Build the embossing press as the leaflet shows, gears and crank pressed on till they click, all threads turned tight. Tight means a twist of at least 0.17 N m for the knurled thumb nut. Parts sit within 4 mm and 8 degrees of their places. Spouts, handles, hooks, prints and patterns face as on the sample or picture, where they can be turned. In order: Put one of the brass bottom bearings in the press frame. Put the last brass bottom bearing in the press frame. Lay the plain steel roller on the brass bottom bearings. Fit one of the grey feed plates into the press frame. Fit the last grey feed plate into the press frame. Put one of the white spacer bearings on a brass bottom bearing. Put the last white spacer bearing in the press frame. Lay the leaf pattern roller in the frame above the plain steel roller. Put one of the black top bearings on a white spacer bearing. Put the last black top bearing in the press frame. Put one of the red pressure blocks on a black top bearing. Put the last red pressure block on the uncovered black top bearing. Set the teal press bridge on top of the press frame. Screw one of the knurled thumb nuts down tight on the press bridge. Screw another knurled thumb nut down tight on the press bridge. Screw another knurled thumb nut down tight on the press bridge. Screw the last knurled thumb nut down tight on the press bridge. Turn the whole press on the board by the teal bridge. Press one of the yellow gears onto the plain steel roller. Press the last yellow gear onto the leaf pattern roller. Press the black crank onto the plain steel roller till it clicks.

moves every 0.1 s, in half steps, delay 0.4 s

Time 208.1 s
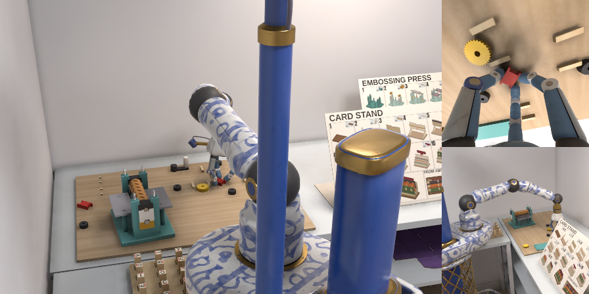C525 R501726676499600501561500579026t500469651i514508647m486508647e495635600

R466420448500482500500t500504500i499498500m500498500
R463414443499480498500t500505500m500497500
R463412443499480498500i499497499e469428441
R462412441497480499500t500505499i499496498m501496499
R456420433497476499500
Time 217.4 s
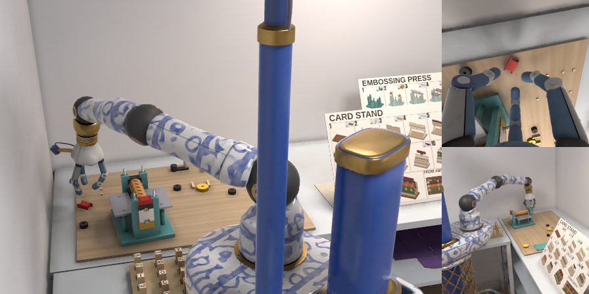C525 R402713639487599510545497589037t500462647i518510647m482510647e461636570

hold
hold
hold
R498510501
R498522501
R497534502
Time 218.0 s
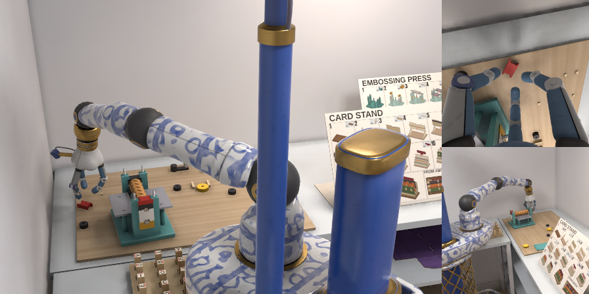C525 R402716639486598511545496589037t500462647i518510647m482510647e460637570

R495536503
R495532503
R498524504
R499514503
R498506501
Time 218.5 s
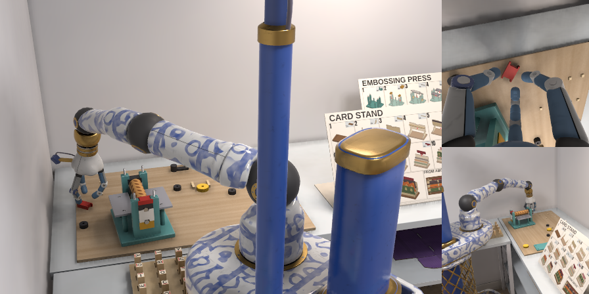C525 R401721640486598511545496589037t500462647i518510647m482510647e461641572

hold
hold
hold
hold
hold
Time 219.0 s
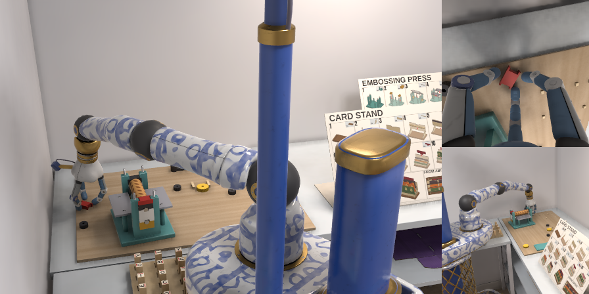C525 R400726640486598511545496589037t500462647i518510647m482510647e462647574

Rt500503502i497498501m503498501
Ri497498500
Rt500503502i497498500m503498500
Rt500503501i497498499m503498499
Rt500504501
Rt500505501
Rt500505500
Rt500506500
Rt500506500
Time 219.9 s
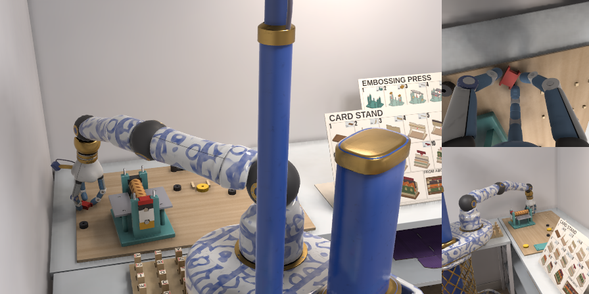C525 R400726640486598511545496589030t500466649i515508647m485508647e462647574

Rt500506500m501500500
hold
Rm502498499
R501498502m502497499
R501484502i500498500m502496498
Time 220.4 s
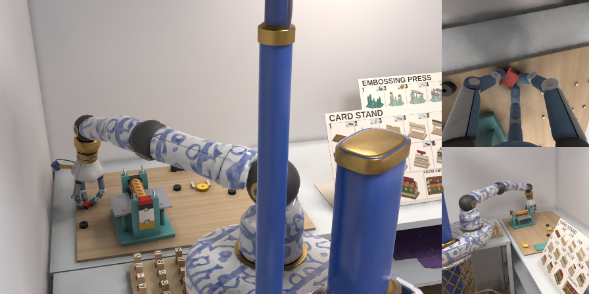C525 R400726640486598511545497589024t500471650i513508647m486508647e462646574

R500462500m502495498
R499436498i500497501m502494498
R500416500
R501400502
R504392499
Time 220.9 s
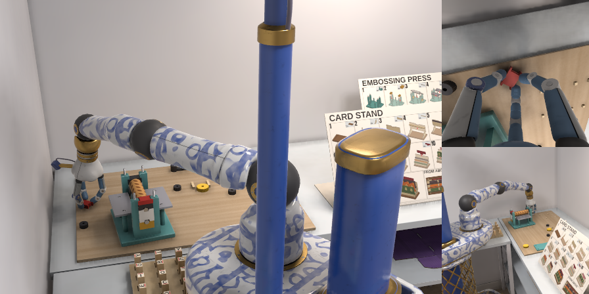C525 R400724641486598511545497589023t500473651i513508647m487509647e462645574

R511392498499494498500
R523400494499486498500e507442483
R555434491500468500500
R586470484500450500500
R604490482499440498500
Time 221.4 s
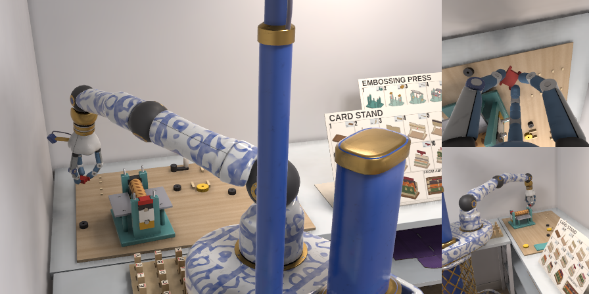C525 R400701641485598511545496589023t500472651i513507648m487507646e463632572

R608496481499436498500
R601494481499438498500
R590490482501444497500
R562500488501462497500
R534512493499480498500
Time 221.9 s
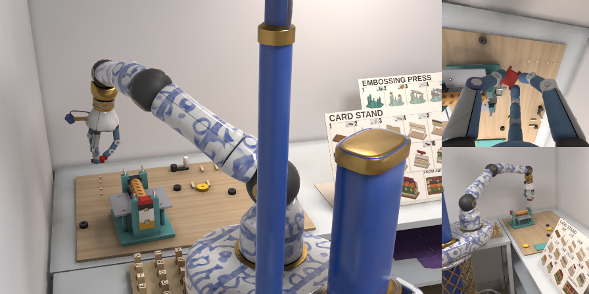C525 R418686638482598506511496599023t500472651i513507648m487507646e467609563

R516514499499490498500
R506506501499496498500
hold
R500500500
hold
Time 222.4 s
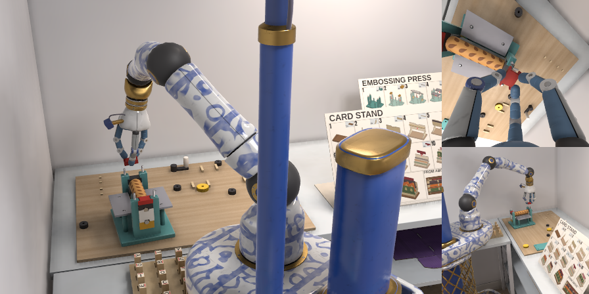C525 R438686634482598500470495595023t500472651i513507648m487507646e476596562

hold
hold
R502512499498496504500
R502524499497494509500
R503530501497494509500
R503530501498494508500
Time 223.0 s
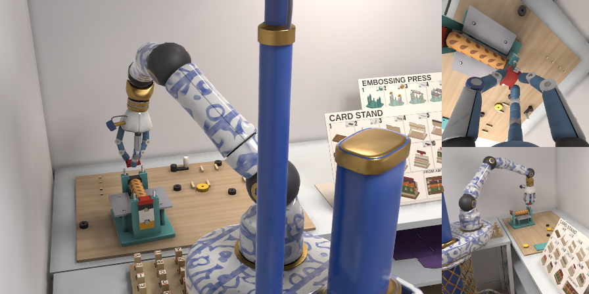C525 R438686634482598499468495595023t500472651i513507648m487507646e476596563

R503526501499496506500
R502518499
R502508499e492506498
R500502500e493506497
R500500500
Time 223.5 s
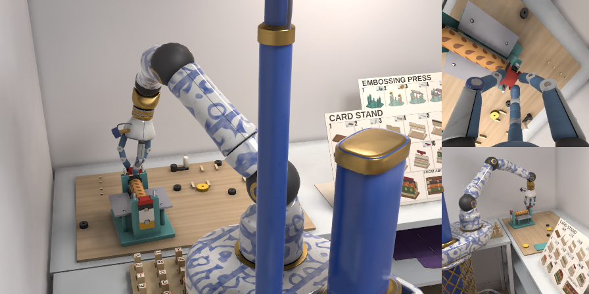C525 R439693633476597496464495593023t500472651i513507648m487507646e478598566

hold
R500500500
R500504500
R500510500
hold
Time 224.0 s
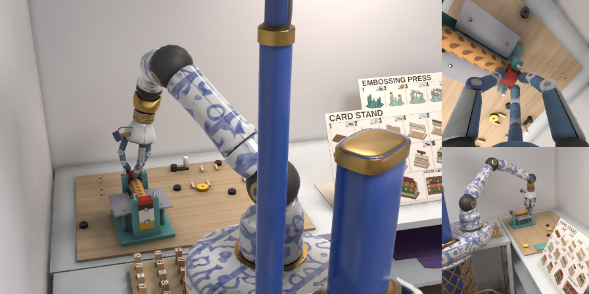C525 R439695633475597496464495593023t500472651i513507648m487507646e477599567

hold
R500502500i502503500m499501501
hold
Rm499501501
Ri500500499m499499500
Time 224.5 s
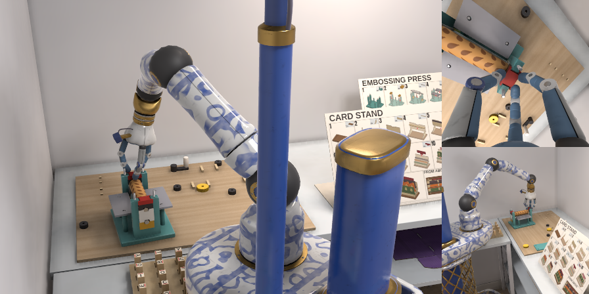C525 R439696633475597496464495593022t500472651i513507648m487507646e477599567

Ri499499499m500498499
Ri499498499m499497499
Rm499496498
Rm500495498
Rt500497499i503501500m495499500
Rm495499500
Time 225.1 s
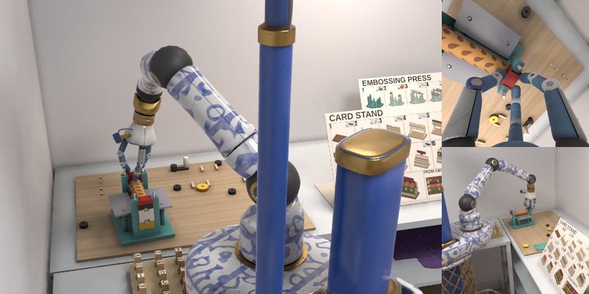C525 R439696633475597495464495593024t500473651i514509647m486509647e477599567

Rt500497499m496500500
Rt500497499i503502500m496503501
Rt500497499m499504501
Rt500496499i501501500m501503501
Rt500496499m501501500
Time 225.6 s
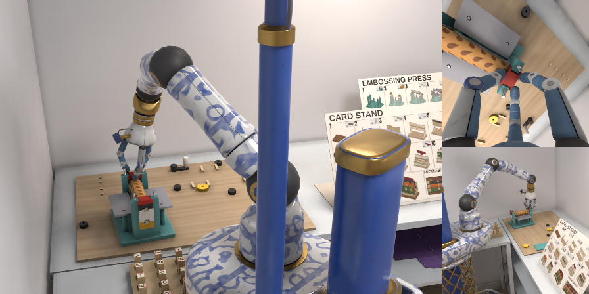C525 R439697633475597495464495593028t500471650i516509647m483508646e477599567

Rt500497499
Rt500496499
Rt500497499m500499500
Rt500498499
hold
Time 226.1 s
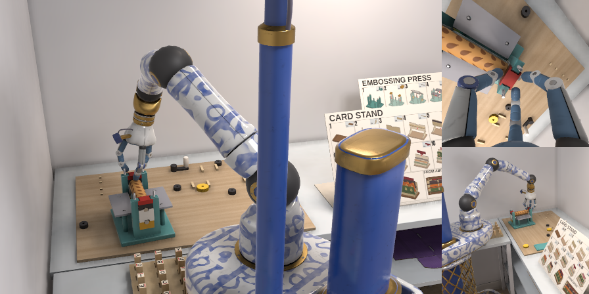C525 R439697633475597496464495593035t500466648i518510647m481511647e477599567

hold
R500490500
R500478500
R502468499
R500462500
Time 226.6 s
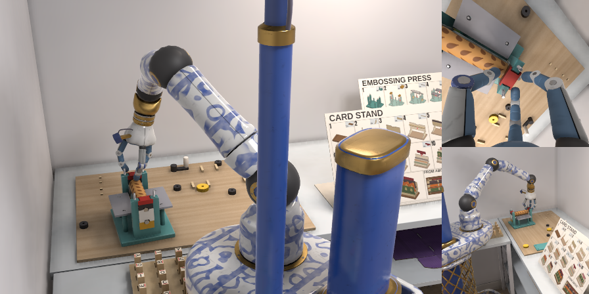C525 R439697633475597496464495593037t500462647i518510647m482510647e477599567

R500466500
R500476500
R500486500
R500494500
hold
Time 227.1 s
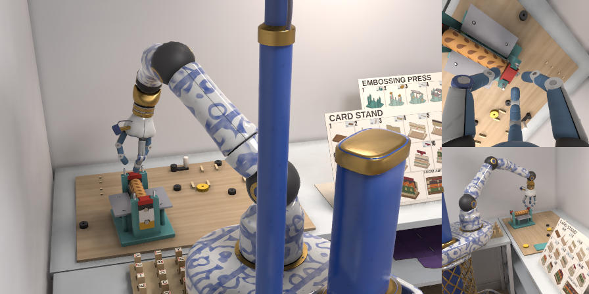C525 R439689633475597496464495593037t500462647i518510647m482510647e478597566

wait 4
Rt500491500i503502499m497502499
Rt500491501i507504502m494504502
Rt500491500m494504502
Rt500491500i507504502m493504502
Rt500490500i507504502m493504502
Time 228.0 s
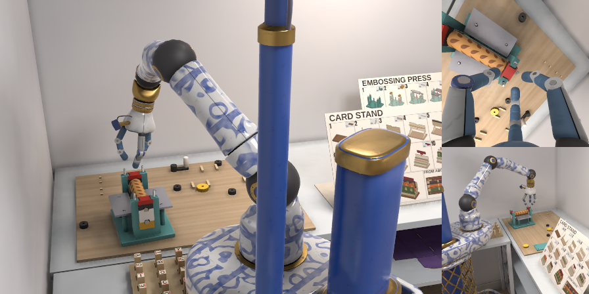C525 R439687633475597496464495593038t500462647i518510647m482510647e479595565

Rt500490500i507504502m493504502
Rt500490499i507504501m493504501
Rt500491499i507504501m493504501
Ri507504501m493504501
Rt500496500i507504501m493504501
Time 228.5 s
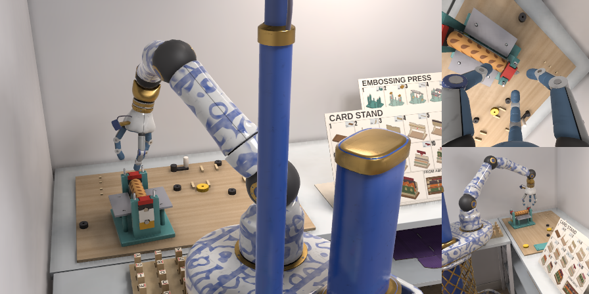C525 R439687633475597496464495593063t500446647i528516649m472516650e479595565

Rt500497500i507504500m493504500
Rt500497500i506503500m494503500
R503498501i517510497m483510497
R511496502499506498500i517510496m483510496
R527496503499512498500i516509496m484509496
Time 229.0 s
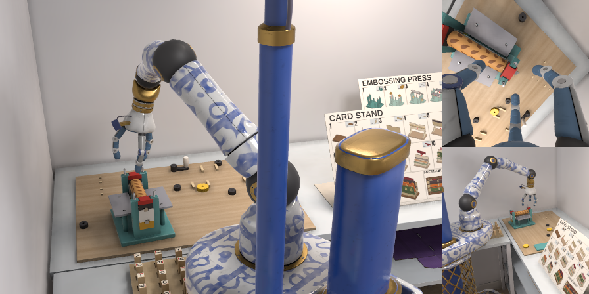C525 R439687633475597496464495593085t500435647i538522651m462522651e479595565

R549502508501522497500
R571510512501532494500
R588516512498540494500
R597520513498544494500e509490499
R601520516500546493500
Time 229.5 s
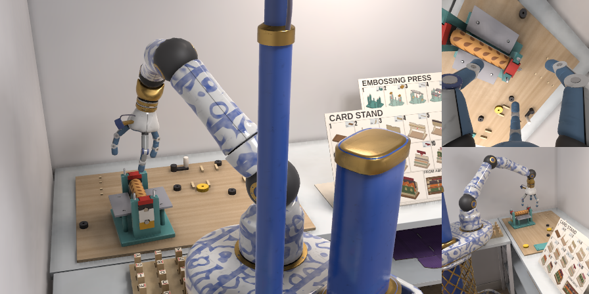C525 R443687634476597497470496595116t500433647i557533647m443533648e480594565

R600522514499546491500
R601522516499546491500
R601520516499546491500
R600520514497546492500
R601520516497546495500
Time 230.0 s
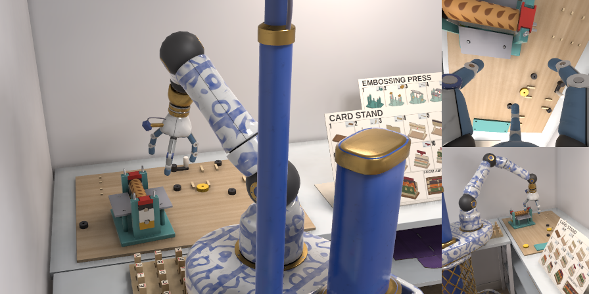C525 R468692638481598505509497600120t500433647i560534647m441534647e483591564

R599520517497546495500e507520532
R601522516495546493500e505526535
R601522516495544493500e513526540
R601520516495546496500e518528544
R601520516495546496500
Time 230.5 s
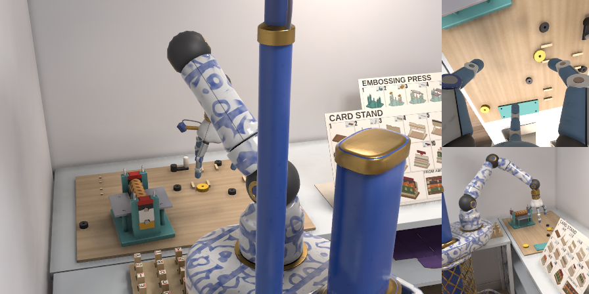C525 R497697643490599508551498586120t500433647i560534647m441534647e487592569

R599522517495546496500
R599522517493546497500
R599520517493544497500
R592518514496540498500
R580518513496536498500
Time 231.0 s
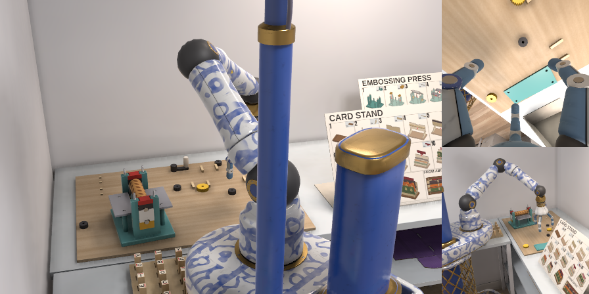C525 R525703647497600506583499556120t500433647i560534647m441534647e491600581

R550522509499524498500
R522526504501510497500
R507518500
R503508501500500500500
hold
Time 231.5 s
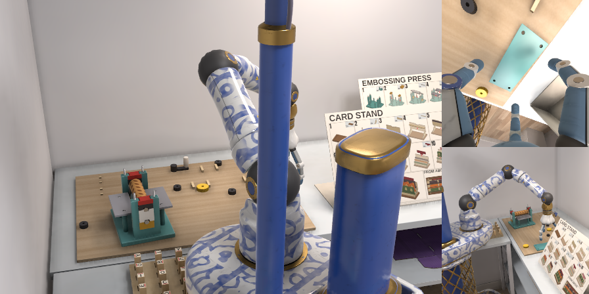C525 R549709651499600500598500521120t500433647i560534647m441534647e502610594

hold
hold
hold
hold
R499514498e495512503
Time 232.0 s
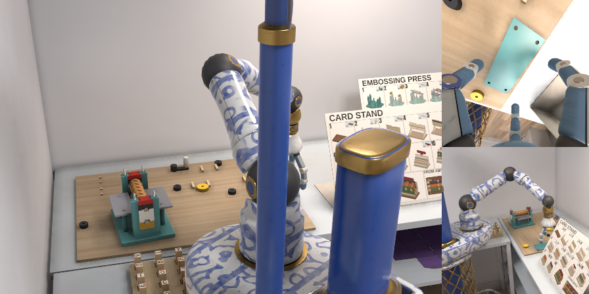C525 R551713651500600501598500518120t500433647i560534647m441534647e504613596

R499530498
R500544500
R500550500
R500544500
R499532498
R500518500
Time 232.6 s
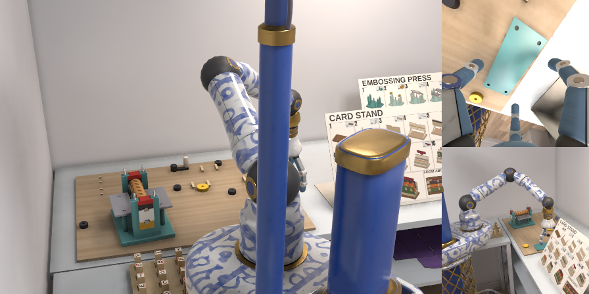C525 R551716651500600501598500519120t500433647i560534647m441534647e503615597

R500508500
hold
hold
hold
hold
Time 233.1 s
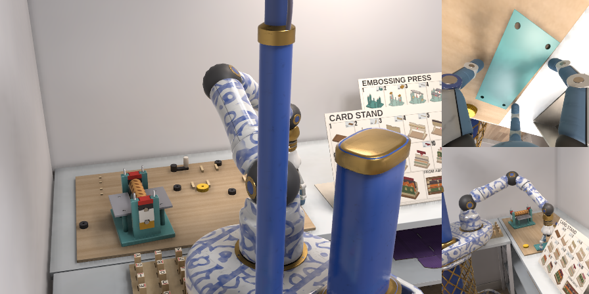C525 R551726651500600500598500519120t500433647i560534647m441534647e504620600

hold
Rt500524500i483490501m516491501
Rt500534500i479488501m521488501
Rt500532500i480489500m519489500
Rt500534496i480486498m520486498
Rt500533493i480483497m520483497
R500508500t500535491i483481497m517480497
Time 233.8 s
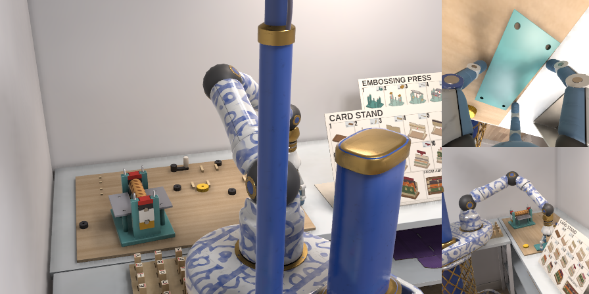C525 R550726651500600501598500519103t500443647i552530648m447531648e504620600

Rt500537489i489481497m511481497
Ri493481498m506481498
Ri495481498m505481498
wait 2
R500504500
R500502500
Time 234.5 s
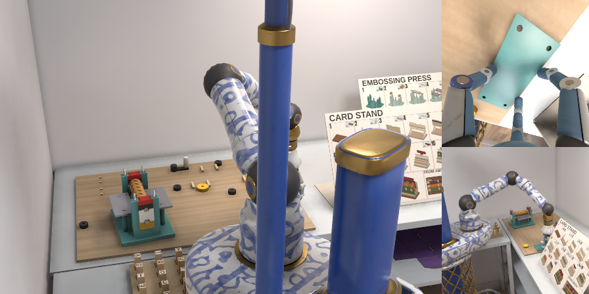C525 R551725651499600501598500519078t500456649i538530648m462530648e505620600

R499496498
R499492498
R500484500
R500480500
R497472499500496500500
R492464496500490500500
R476468490500474500500e479476480
R458476485500456500500
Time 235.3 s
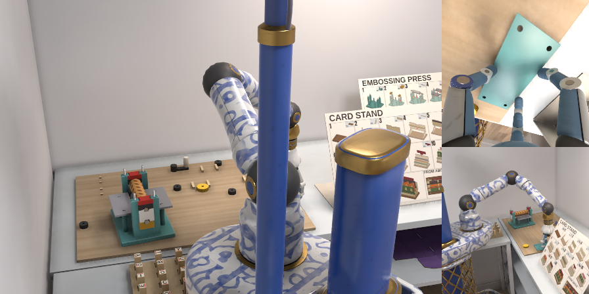C525 R550724651500600501598500519078t500456649i538531648m462531648e504619599

R446476481500444500500
R442474479500436500500
R441474478500434500500
R439474479500436500500
R439474479498436501500
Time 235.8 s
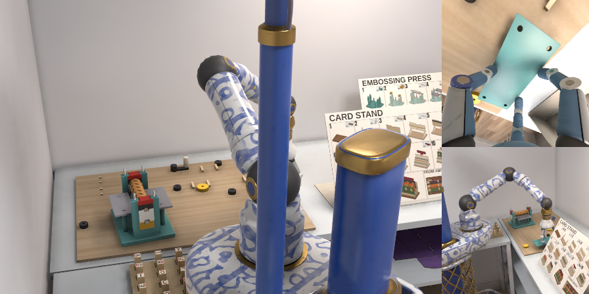C525 R545717649500600501593500538078t500456649i538531648m462531648e500613595

R441474478497436499500e481468465
R441474478500436500500e482470464
R439474479500436500500
R441474478498436501500
R441474478498436501500
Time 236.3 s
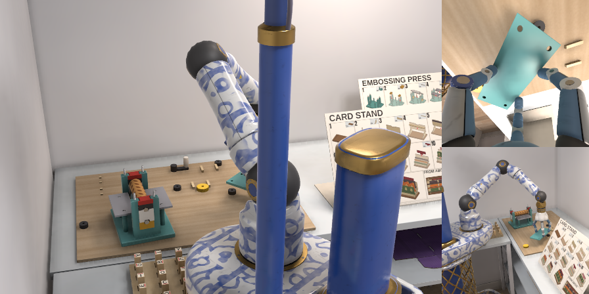C525 R529710643500600501553499585078t500456649i538531648m462531648e495601585

R439474479498436501500
R439474479498436501500
R442474479500436500500
R442474479500436500500
R439474479498436501500e495482472
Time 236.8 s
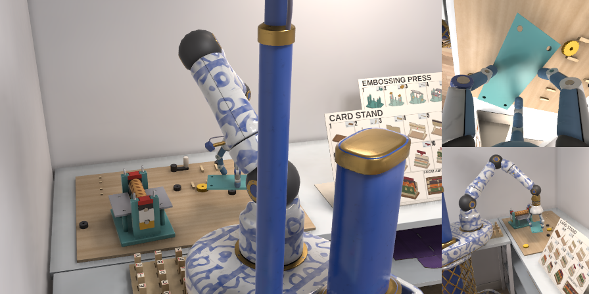C525 R512703637500600501494499600078t500456649i538531648m462531648e492592574

R439474479498436501500e496484473
R441476478499436498500
R441474478500436500500
R439474479500436500500
R439474479498436501500
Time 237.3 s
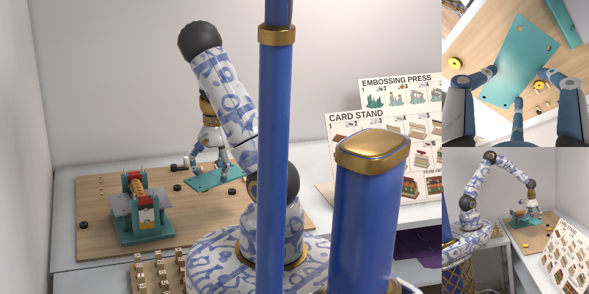C525 R495696631500600501437499577078t500456649i538531648m462531648e492585565

R441474478498436501500
R442474479500436500500
R445476480500440500500
R451478483500448500500
R465484488498462501500
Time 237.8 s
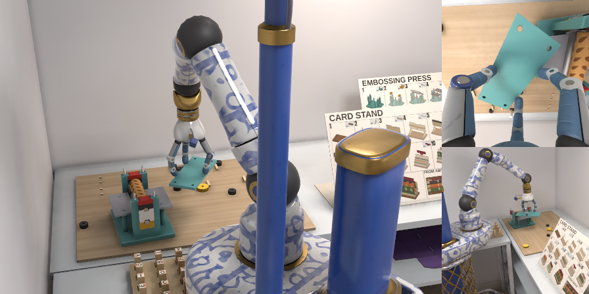C525 R478690625500600501403499526078t500456649i538531648m462531648e493581559

R477490492498474501500
R488494496500486500500
hold
hold
R500498500500500500500
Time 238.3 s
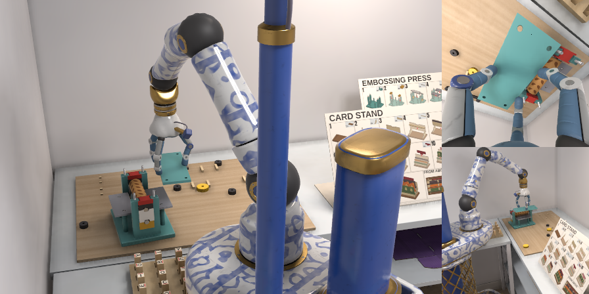C525 R465684620499600500403499474078t500456649i538531648m462531648e494579556

hold
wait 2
R487498495
R470498489
R454500483e476510490
R444500478
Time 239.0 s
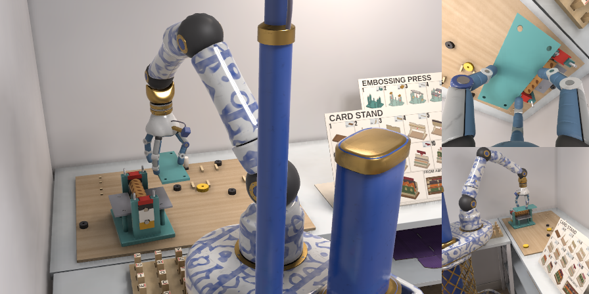C525 R463684620499600500405500468078t500456649i538531648m462531648e494579556

R435500477500498500500
R438502477
R453510484
R470516489
R488518496500500500500
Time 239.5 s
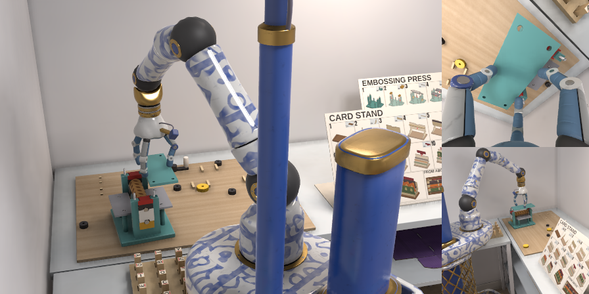C525 R454684616500600500405500468078t500456649i538531648m462531648e489581554

R497518499
R500510500
hold
hold
R502498499
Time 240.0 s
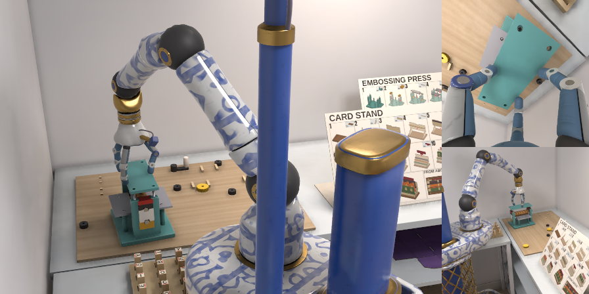C525 R443688612500600500405500467079t500456649i538531648m462531648e484585554

hold
R500502500
R500510500
R500514500
R500514500
R500510500
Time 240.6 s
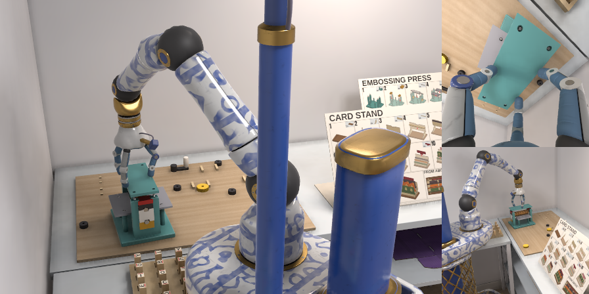C525 R443689612500600500405500467079t500456649i538531648m462531648e483585554

hold
hold
hold
hold
hold
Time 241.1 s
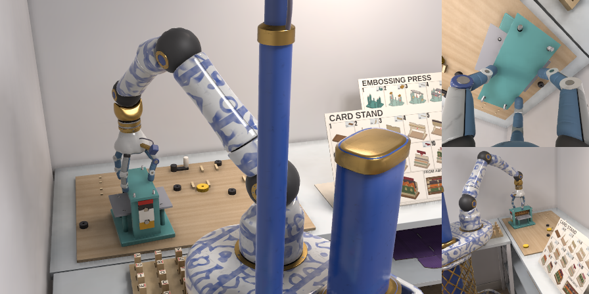C525 R442693612500600500405500467078t500456649i538531648m462531648e482587555

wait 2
Rt500490500i516509500m485509500
Rt500465495i515509500m487508501
Ri519511498m483510499
R502504499t500466492i512507499m489507500
Rt500487497i510502500m489502500
R500500500t500502502i508499501m489500500
Rt500511504i509499500m489500499
Rt500511503i509501499m490502498
Ri508501498
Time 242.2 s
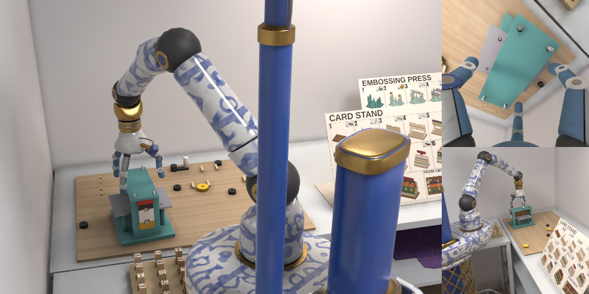C525 R443693612500600500405500467127t500422644i556541647m446540648e482587555

Rt500503500m496501499
hold
hold
R500488500
R500476500
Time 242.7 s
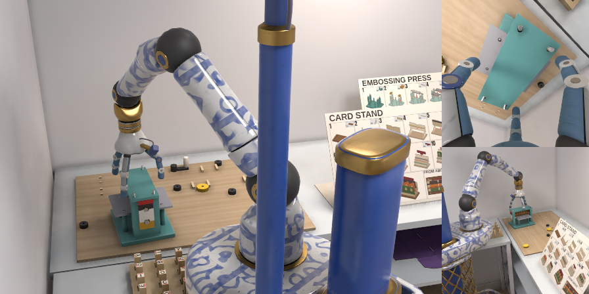C525 R443693612500600500405500467141t500428647i570541647m430542647e482587555

R500472500
R500474500
R500482500
hold
hold
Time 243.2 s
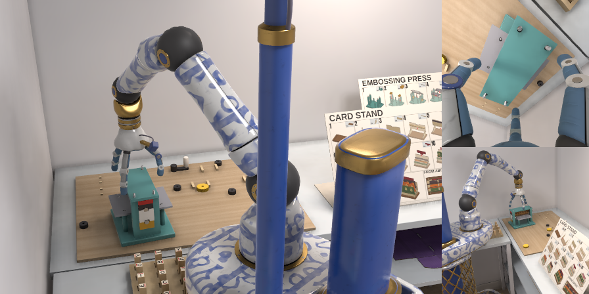C525 R443690612500600500405500467142t500429646i572541646m428542646e483586555

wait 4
Rm500499500
Rt500497501
Rt500493501i500500501
Rt500491500i499500501m501500500
Rt500492500
hold
hold
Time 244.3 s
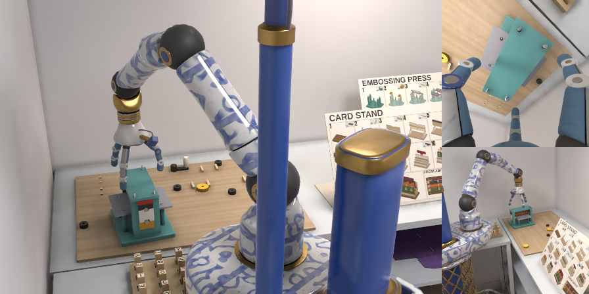C525 R442687612500600500405500467142t500427647i572541646m428541646e484585554

hold
hold
R490490500500492500500t500506500i495497500m505497500
R477480499500480500500t500512500i490494500m510494500
R456476499500462500500i490494500m510494500
R434478499500446500500t500509499i491494499m509494499
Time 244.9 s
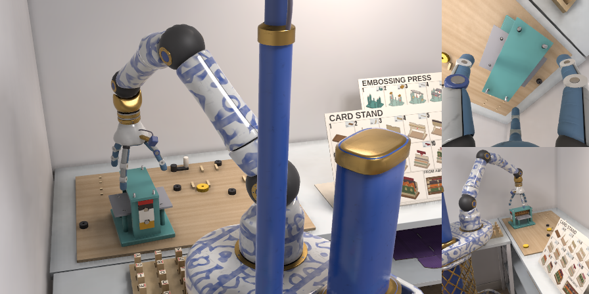C525 R442687612500600500405500467142t500417647i571542647m429541647e484585554

R416486498500432500500t500506500i491494500m509494500e467532513
R405496495500422500500t500506500i490494500m510494500e458544517
R405516495499422503500t500506500i490494500m511494500e457556525
R413536497499428503500t500507500i490494500m510494500
R426548498499440503500t500507500i490494500m510494500
